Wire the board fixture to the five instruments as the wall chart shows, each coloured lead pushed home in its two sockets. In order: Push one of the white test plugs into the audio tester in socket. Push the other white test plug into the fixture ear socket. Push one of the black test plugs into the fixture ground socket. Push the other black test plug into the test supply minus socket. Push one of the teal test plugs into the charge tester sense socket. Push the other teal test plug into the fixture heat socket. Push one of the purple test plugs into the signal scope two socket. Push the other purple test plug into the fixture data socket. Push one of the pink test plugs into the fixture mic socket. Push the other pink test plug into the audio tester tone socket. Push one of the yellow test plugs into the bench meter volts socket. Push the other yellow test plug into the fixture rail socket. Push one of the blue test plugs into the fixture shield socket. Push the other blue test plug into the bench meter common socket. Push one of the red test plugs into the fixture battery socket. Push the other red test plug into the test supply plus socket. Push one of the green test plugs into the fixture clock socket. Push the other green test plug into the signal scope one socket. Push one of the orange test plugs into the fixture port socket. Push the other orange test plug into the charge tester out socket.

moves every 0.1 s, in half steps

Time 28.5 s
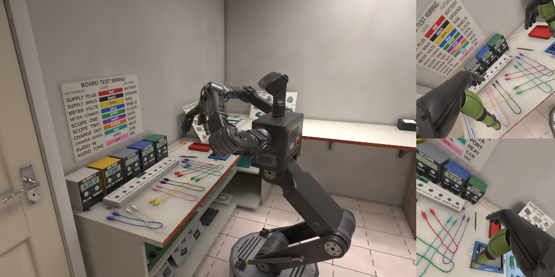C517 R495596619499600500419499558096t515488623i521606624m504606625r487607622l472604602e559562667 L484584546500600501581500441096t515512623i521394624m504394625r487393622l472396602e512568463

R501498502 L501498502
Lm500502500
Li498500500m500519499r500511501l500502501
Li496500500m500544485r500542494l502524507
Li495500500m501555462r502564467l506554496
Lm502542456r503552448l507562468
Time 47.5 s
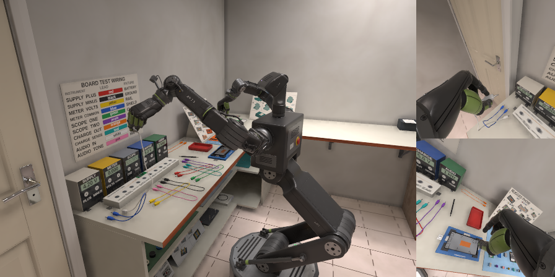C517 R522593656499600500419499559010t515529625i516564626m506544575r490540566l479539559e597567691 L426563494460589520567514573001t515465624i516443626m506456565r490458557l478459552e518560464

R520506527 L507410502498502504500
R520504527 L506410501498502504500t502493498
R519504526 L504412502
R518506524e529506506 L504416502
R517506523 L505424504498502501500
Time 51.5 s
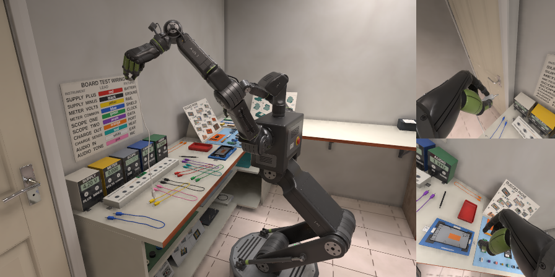C517 R532596670499600500419499559010t515529625i516564626m506544575r490540566l479539559e612574695 L427517493458589519567517572001t515466624i516443625m506456565r490458557l478459552e517532490

hold
hold
hold
hold
hold
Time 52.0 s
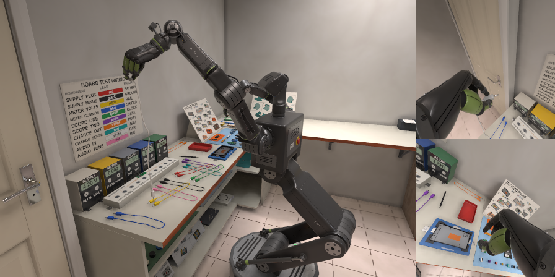C517 R532596670499600500419499559010t515529625i516564626m506544575r490540566l479539559e612574695 L427517493458589519567517572001t515466624i516443625m506456565r490458557l478459552e517532490

hold
hold
hold
hold
hold
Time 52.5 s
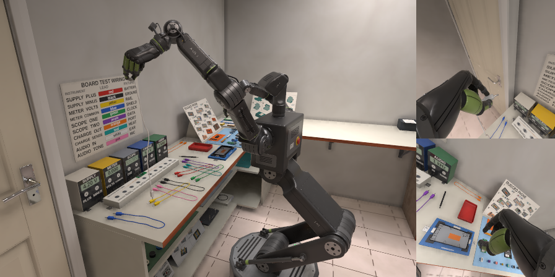C517 R532596670499600500419499559010t515529625i516564626m506544575r490540566l479539559e612574695 L427517493458589519567517572001t515466624i516443625m506456565r490458557l478459552e517532490

hold
hold
hold
hold
hold
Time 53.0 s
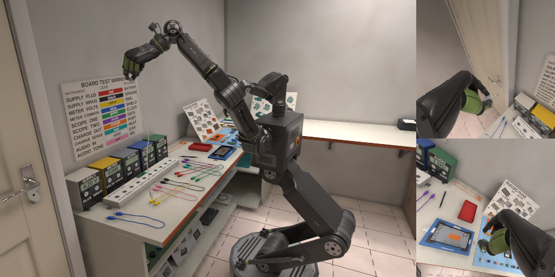C517 R532596670499600500419499559010t515529625i516564626m506544575r490540566l479539559e612574695 L427517493458589519567517572001t515466624i516443625m506456565r490458557l478459552e517532490

Lt502493498i501507498
hold
hold
hold
hold
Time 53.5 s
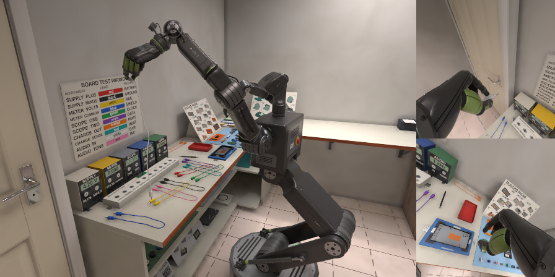C517 R532596670499600500419499559010t515529625i516564626m506544575r490540566l479539559e612574695 L427517493458589519567517572002t516466624i516443626m506456565r490458557l478459552e517532490

hold
hold
B500501500
B499502500
hold
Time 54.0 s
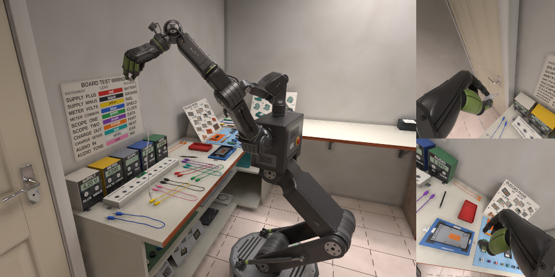C517 R531596670499600500419499559010t515529625i516564626m506544575r490540566l479539559e612574694 L427517493458589519567517572002t516466624i516443626m506456565r490458557l478459552e517532489

B498502500
B498503500
B498504500
B498505500
L500498500 B497505500
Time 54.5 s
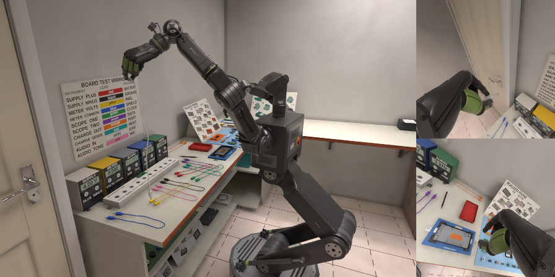C517 R531596667499600500419499559010t515529625i516564626m506544575r490540566l479539559e612574692 L427517491458589519567517572002t516466624i516443626m506456565r490458557l478459552e517532487

B497506500
B497506500
B496506500
B496507500
B496508500
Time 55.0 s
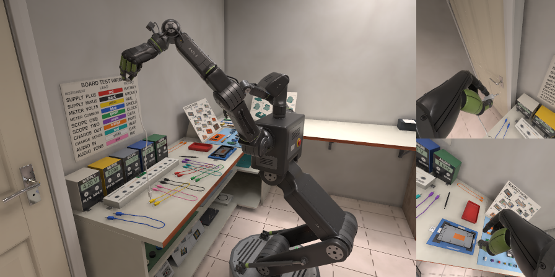C517 R531596664499600500419499559010t515529625i516564626m506544575r490540566l479539559e612574688 L426517487458589519567517572002t516466624i516443626m506456565r490458557l478459552e516532483

B496508500
B495508500
B495509500
B495510500
Lt499493498 B494510501
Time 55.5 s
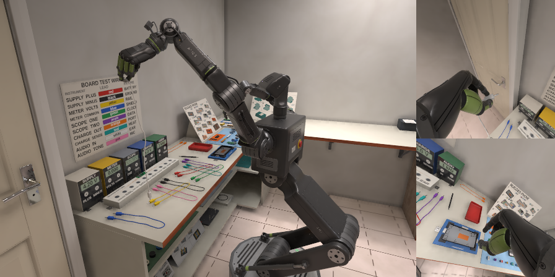C517 R530596659499600500419499559010t515529625i516564626m506544575r490540566l479539559e611574683 L426517482458589519567517572002t516466624i516443626m506456565r490458557l478459552e516532478

B494510501
B494511500
B494512500
B493512500
B493512500
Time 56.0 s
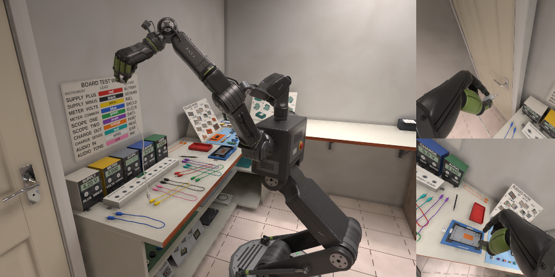C517 R529596651499600500419499559010t515529625i516564626m506544575r490540566l479539559e610574676 L425517474458589519567517572002t515466624i516443626m506456565r490458557l478459552e515532471

B493512500
B493513500
B493513500
B493513500
B493514500
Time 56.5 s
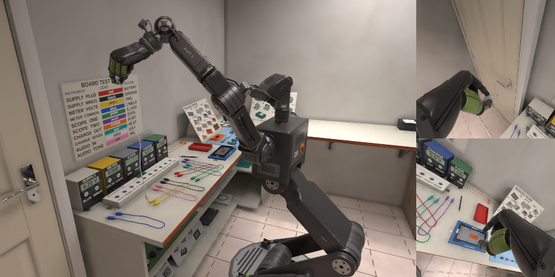C517 R528596643499600500419499559010t515529625i516564626m506544575r490540566l479539559e609574668 L424517466458589519567517572002t515466624i516443626m506456565r490458557l478459552e514532463

Lt501493498 B492514500
B492514500
B492514501
B492515501
B492515500
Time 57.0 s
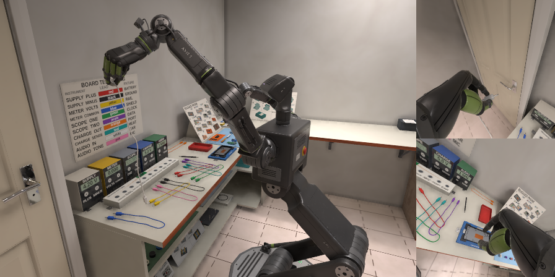C517 R527596634499600500419499559010t515529625i516564626m506544575r490540566l479539559e608574659 L423517457458589519567517572002t515466624i516443626m506456565r490458557l478459552e513532454

B492515500
B492515500
B492515500
B492515500
B491515500
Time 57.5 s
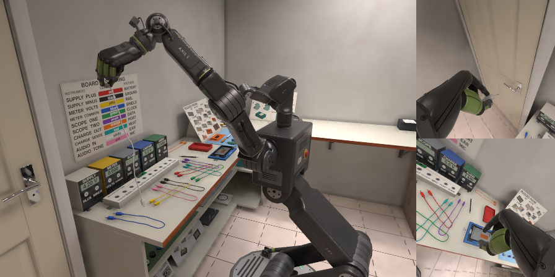C517 R526596624499600500419499559010t515529625i516564626m506544575r490540566l479539559e606574650 L422517447458589519567517572002t515466624i516443626m506456565r490458557l478459552e512532444

B491515500
B492515500
B492515500
L500498503500502500500 B492515500
L501498502 B492515501
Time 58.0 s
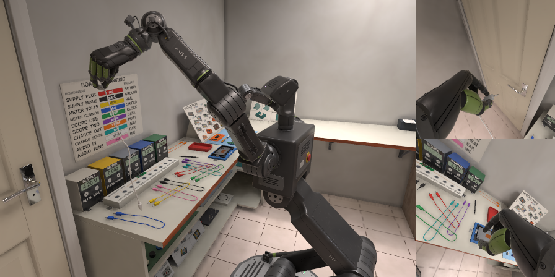C517 R525596615499600500419499559010t515529625i516564626m506544575r490540566l479539559e605574640 L421517438458589519567517572002t515466624i516443626m506456565r490458557l478459552e511532435

B491515501
B491515500
B492515500
B492515500
B492515500
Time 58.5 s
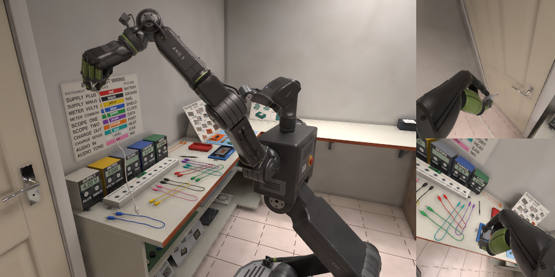C517 R523596605499600500419499558010t515529625i516564626m506544575r490540566l479539559e604574631 L420517428458589519568517572002t515466624i516443626m506456565r490458557l478459552e510532425

B492514500
B492514500
B493514500
B493513500
B493513500
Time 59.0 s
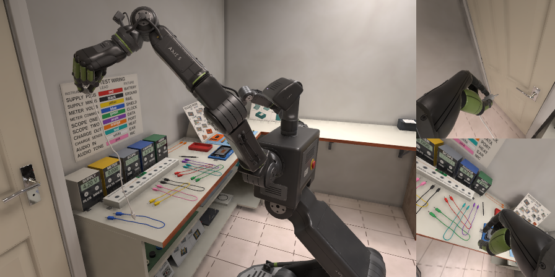C517 R522596597499600500419499558010t515529625i516564626m506544575r490540566l479539559e603574622 L419517419458589519568517572002t515466624i516443626m506456565r490458557l478459552e509532416

B493513500
B493513501
B493512501
B493512500
B493512500
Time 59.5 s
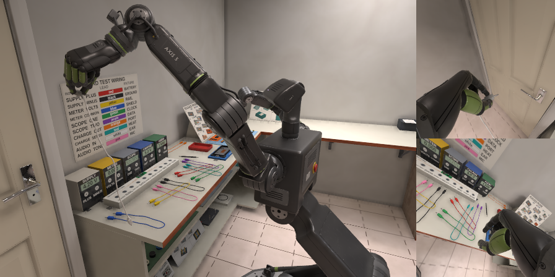C517 R521596589499600500419499558010t515529625i516564626m506544575r490540566l479539559e602574614 L418517412458589519567517572002t515466624i516443626m506456565r490458557l478459552e508532408

B494511500
B494511500
B494511500
B495510500
B495509500
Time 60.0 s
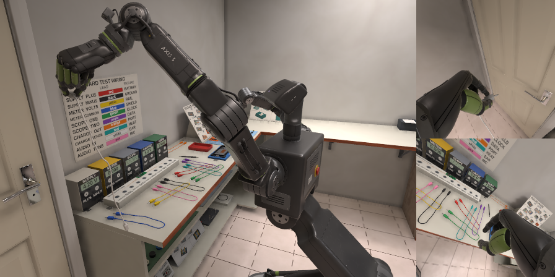C517 R521596582499600500419499558010t515529625i516564626m506544575r490540566l479539559e601574607 L417517404458589519567517572002t515466624i516443626m506456565r490458557l478459552e507532402

B495509500
B495508500
B495508500
B496508500
B496507500
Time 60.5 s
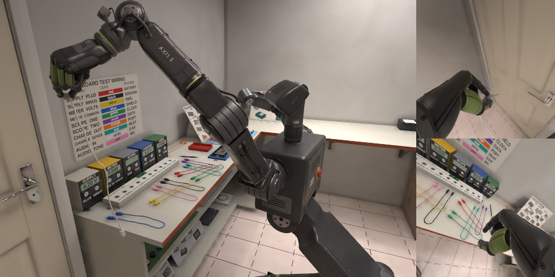C517 R520596577499600500419499558010t515529625i516564626m506544575r490540566l479539559e601574602 L417517399458589519567517572002t515466624i516443626m506456565r490458557l478459552e506532396

B497506500
B497506500
B497506500
B497505500
B498504500
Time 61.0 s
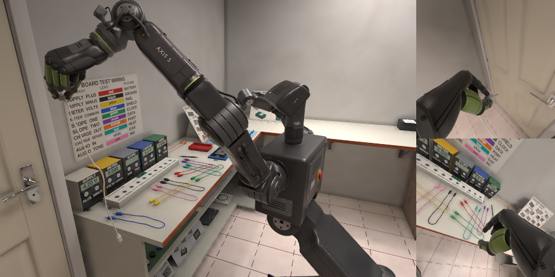C517 R519596573499600500419499558010t515529625i516564626m506544575r490540566l479539559e600574598 L416517396458589519567517572002t515466624i516443626m506456565r490458557l478459552e506532393

B498503500
B498503500
B498503500
hold
B500501500
